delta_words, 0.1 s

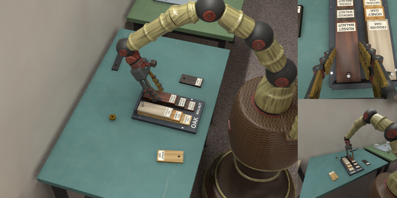R 27 1425 1270, 50 85 -18, -31 -2 -95, 56. Base. Camera 1487, -1 76 65, 100 1 0

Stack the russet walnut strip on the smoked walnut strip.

R right 1 down 1 tipaway 0 open 14 B500500500
